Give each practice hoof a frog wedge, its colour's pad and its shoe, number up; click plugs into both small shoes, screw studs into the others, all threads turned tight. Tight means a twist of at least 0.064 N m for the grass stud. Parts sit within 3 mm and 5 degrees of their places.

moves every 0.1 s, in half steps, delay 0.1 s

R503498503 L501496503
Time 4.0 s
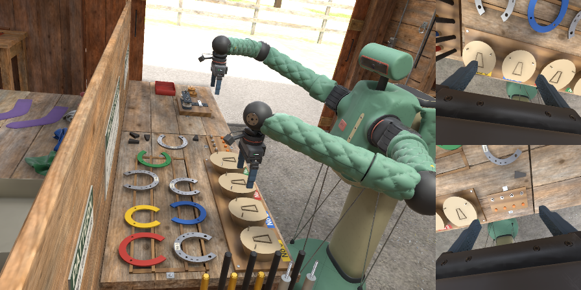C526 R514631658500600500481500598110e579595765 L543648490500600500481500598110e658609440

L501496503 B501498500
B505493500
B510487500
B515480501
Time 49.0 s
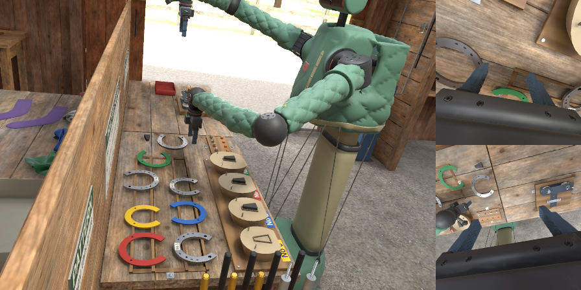C526 R465578701500600500480500598110e530541808 L492686626501600500529500404073e562614522

L380522562499506502500
L383522561501506503500
L384520559
L386520558501504503500
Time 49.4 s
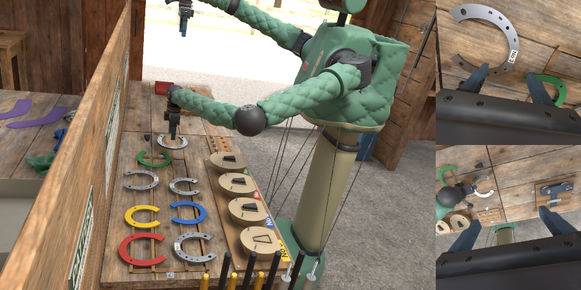C526 R464579701500600500480500598110e530541808 L466691639501600500525500403073e547616543

L389520557499506502500
L403522549499506504500
L433522533
L464520516
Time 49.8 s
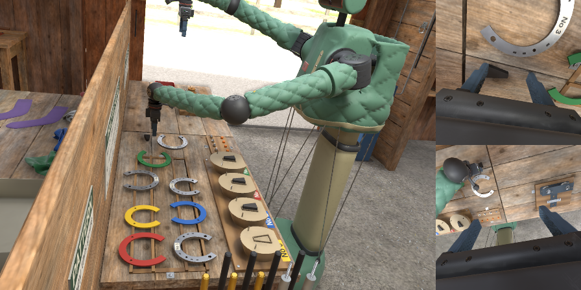C526 R464579701500600500480500598110e530541808 L443696651501600500521500402073e536617568

L488508502
L500500496
hold
hold
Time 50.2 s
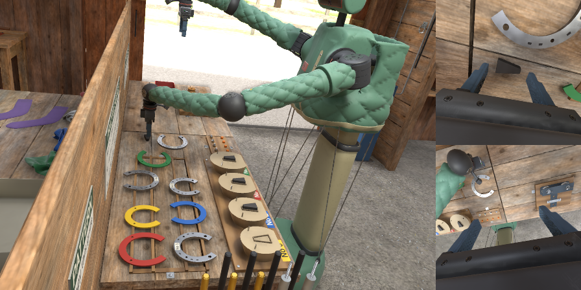C526 R465578701500600500480500598110e530541808 L438699653500600500521500402073e535618574

hold
L498512499500502500500
L496528499500504500500
L499532497500504500500
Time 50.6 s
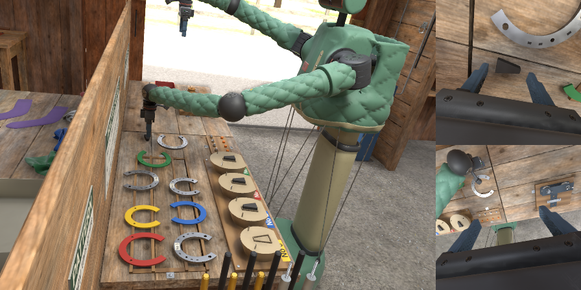C526 R465578701500600500480500598110e530541808 L437700653500600500521500402073e535618575

L501526498
L503512499
L503502499
hold
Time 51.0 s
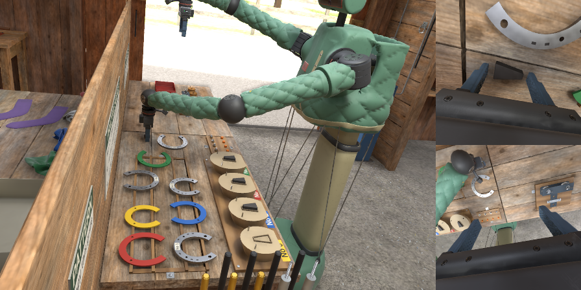C526 R464579701500600500480500598110e530541808 L437706653500600499519499402073e535621577

L503496499500500500476
hold
hold
hold
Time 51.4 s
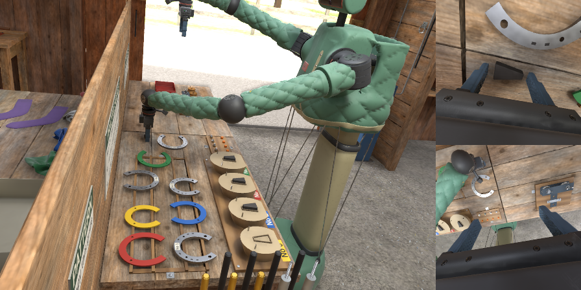C526 R465578701500600500480500598110e530541808 L437706653500600499519499402073e535621577

hold
hold
L503496499502500501495
hold
hold
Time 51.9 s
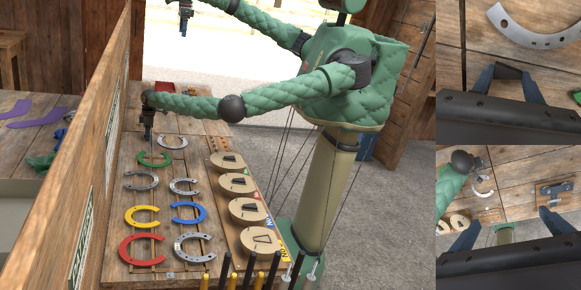C526 R464579701500600500480500598110e530541808 L437706653500600500519500402051e535621577

hold
L507468492500502500500
L516442481500506500500
L539440445500514500500
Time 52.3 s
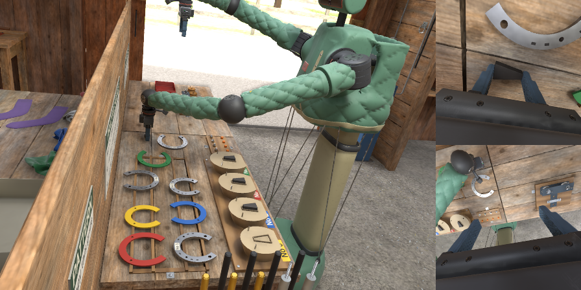C526 R464579701500600500480500598110e530541808 L437705653500600500518500402051e535620575

L565458408501522498500
L579472383501526498500
L582480382501528496500
L584484383500528496500
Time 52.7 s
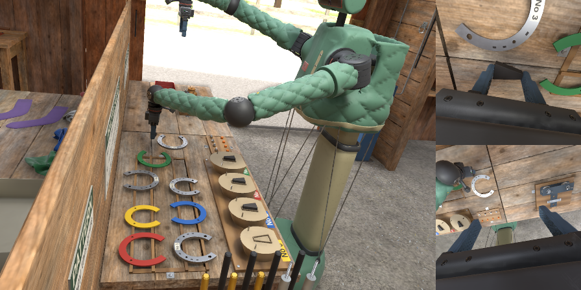C526 R465578701500600500480500598110e530541808 L448695637500600500505500400051e542615553

L580484386500528496500e557484400
L581484384501528498500e564480401
L581484384501528498500
L584486383501528496500
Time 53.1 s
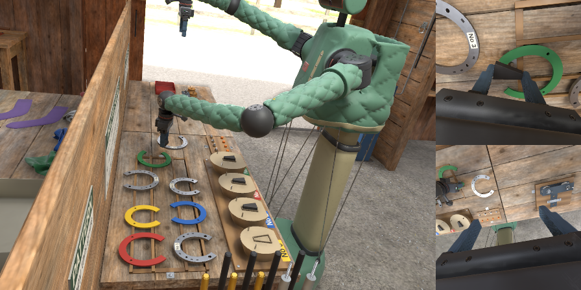C526 R464579701500600500480500598110e530541808 L465692613501600500484500401051e556611528

L584486381501528496500
L584486381501528496500
L581484384501528498500
L581484384501528498500
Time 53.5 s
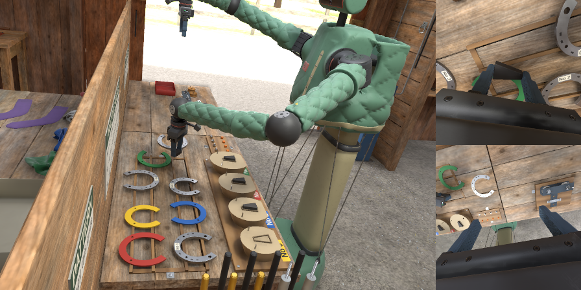C526 R465578701500600500480500598110e530541808 L482689588503600501464501407051e575606507

L581484384501528498500e589474434
L580484386501528496500e588470441
L580484386501528496500e593472445
L581486388501528498500e596472450
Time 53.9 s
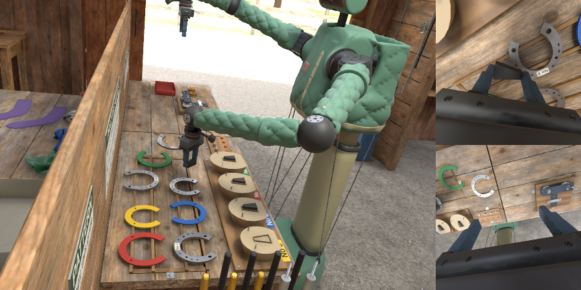C526 R465578700500600500480500598110e530541808 L499686564504600501446503416051e597600491

L583484385501528498500
L580482386503528499500
L580484386503528499500
L581488388501528498500
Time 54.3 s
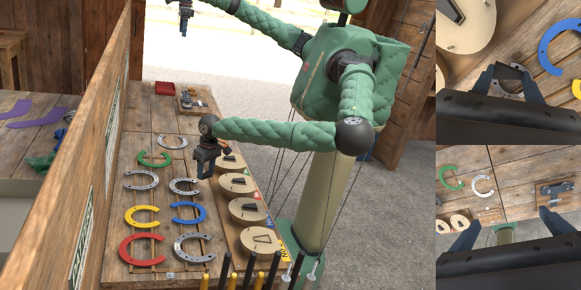C526 R465578700500600500480500598110e530542808 L515683539505600501430504429051e620593480

L580490388501528498500
L580490386501528498500
L580490388501528498500
L581490390501526498500
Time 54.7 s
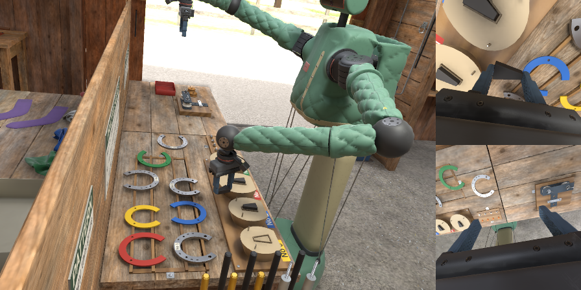C526 R465578700500600500480500598110e530542808 L532682515506600501417506445051e644588475

L581490388503528499500
L581494388503528499500
L580496386501528498500
L579498389501528498500
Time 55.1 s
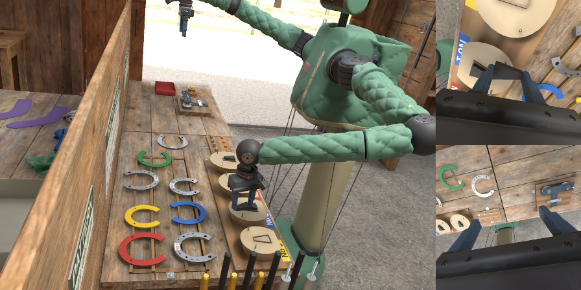C526 R465578700500600500480500598110e530542808 L549681491507600502407507463051e664582474

L573504400501526498500
L552520430501518498500
L527534465
L511528489500504500500
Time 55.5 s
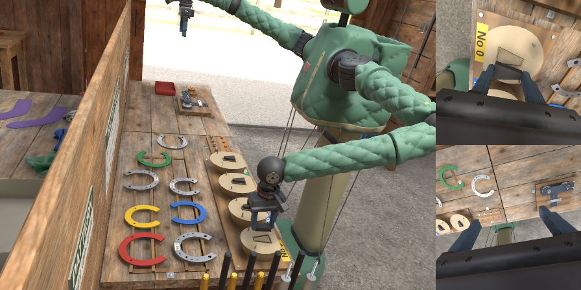C526 R465578700500600500480500598110e530542808 L563683470508600502402509480051e676578475

hold
hold
hold
hold
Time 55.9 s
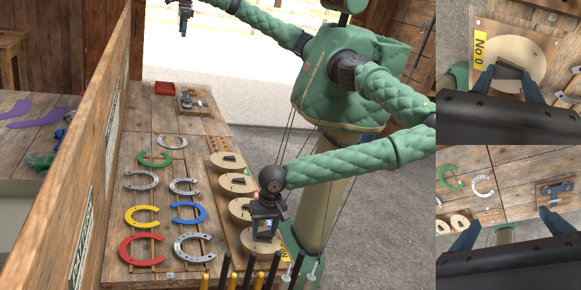C526 R464579700500600500480500598110e530542808 L565687468509600502402509482051e676578475

hold
hold
L499496504
hold
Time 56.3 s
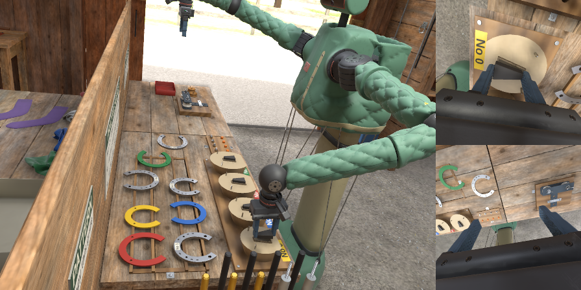C526 R465578700500600500480500598110e530542808 L565687468508600502402509482051e676578475

hold
hold
L503502503
L505510504
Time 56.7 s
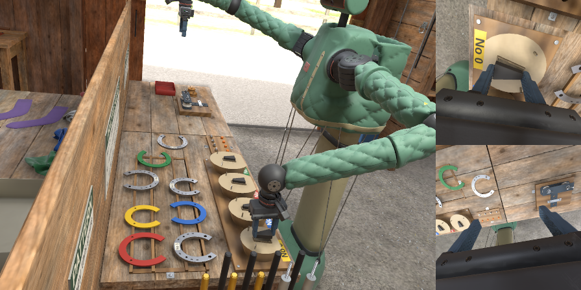C526 R465578700500600500480500598110e530542808 L564687469508600502402509482051e675578475

L500508504
L495502502
L496500500499500504500
L499502502498500510500
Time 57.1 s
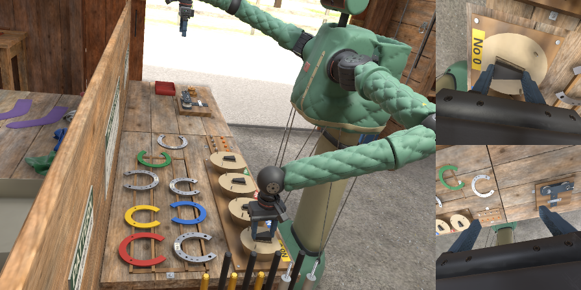C526 R465578700500600500480500598110e530542808 L564689469508600502402508482051e674579474

L503500503497498512500
L503498503497498512500
L501498503499500508500
hold
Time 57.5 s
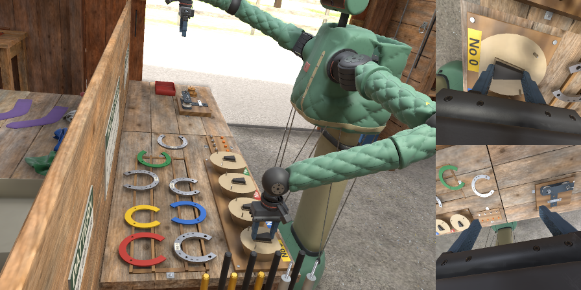C526 R465578700500600500480500598110e530542808 L564690469500600500402500481051e677578475

hold
hold
L500496504500500500511
hold
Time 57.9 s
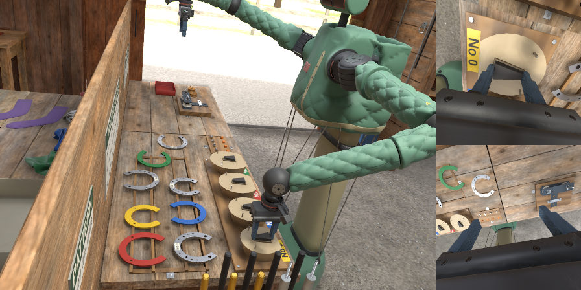C526 R465578700500600500480500598110e530542808 L564690469500600500402500481051e678577475

hold
hold
L499484504
L495462507
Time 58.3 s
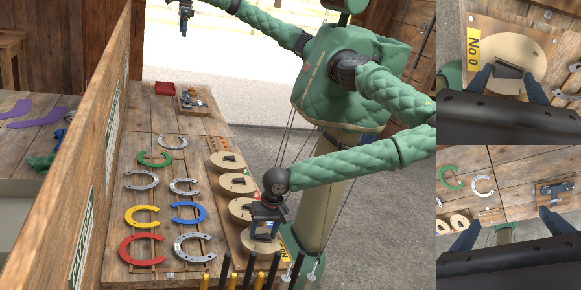C526 R465578700500600500480500598110e530542808 L564690469500600500402500481062e678577475

L473454524500504500500
L442464552500506500500
L417482572500508500478e416528490
L407492581500510500500e397528493
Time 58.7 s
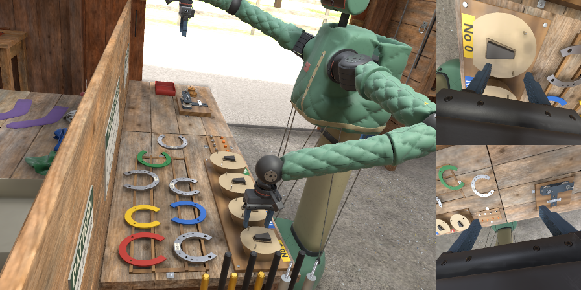C526 R465578700500600500480500598110e530542808 L555683476500600500401500484062e675578475

L403494580500512500500
L407498581500510500500
L410502580500510500500
L409506582499510502500
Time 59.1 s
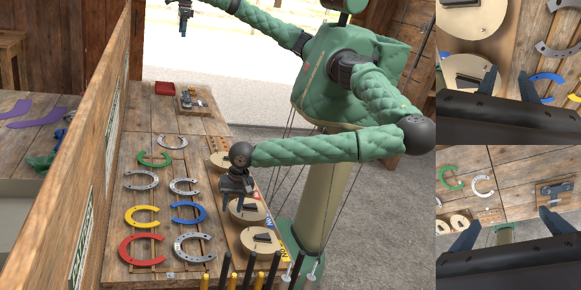C526 R464579700500600500480500598110e529542808 L535683492500600500400501492040e656583474

L416524576499510502500
L430554562500508500500
L450566544500506500500e410536520
L469558529
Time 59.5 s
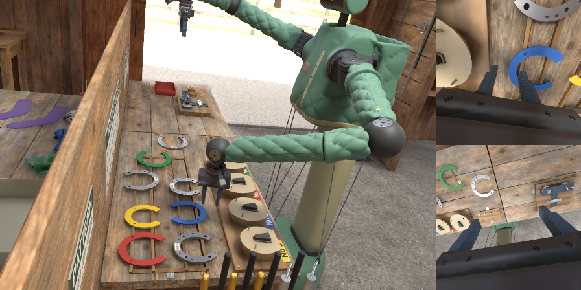C526 R465578700500600500480500598110e530542808 L518691507501600500400501498040e636590476

L488534514
L498512506499500502500
hold
L503496503
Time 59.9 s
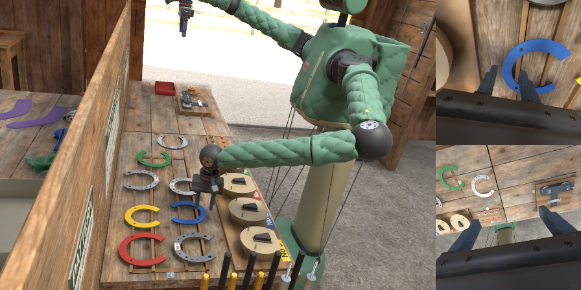C526 R465578700500600500480500598110e530542808 L515698509500600500400500499040e629594478

hold
hold
hold
L500498500
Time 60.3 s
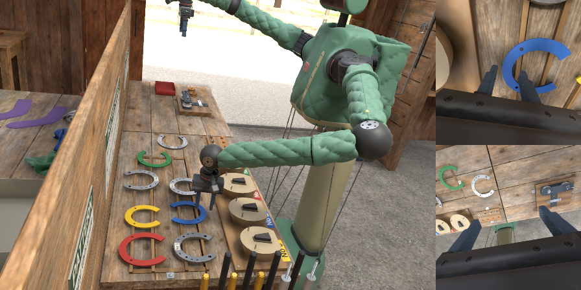C526 R465578700500600500480500598110e530542808 L515698509500600500400500499040e629594478

hold
hold
hold
L503510503
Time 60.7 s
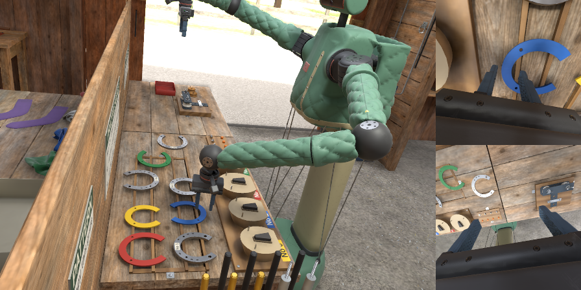C526 R465578700500600500480500598110e530542808 L515698509500600500400500499040e629594478

L506526502500502500500
L506532502
L502524501
L502512501
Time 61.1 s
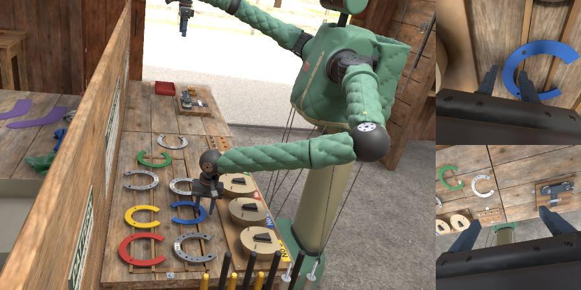C526 R465578700500600500480500598110e530542808 L516704509500600500400500500040e628596479

hold
L503496503
L503496503500500500478
hold
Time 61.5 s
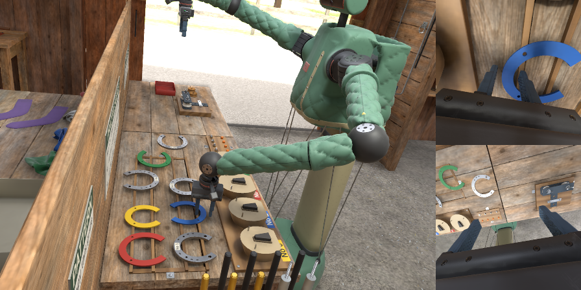C526 R465578700500600500480500598110e530542808 L516705509500600500400500500040e628596479

hold
hold
hold
L501496503500500500495
hold
hold
L502496501
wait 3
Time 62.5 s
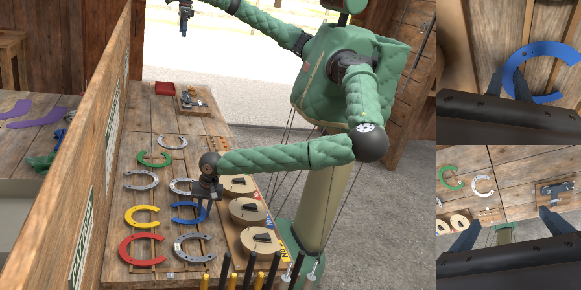C526 R465578700500600500480500598110e530542808 L516705509500600500400500500022e628596479

L506468502497492501500
L508442501498480499500
L517432500500450500500
L523440503500420500500
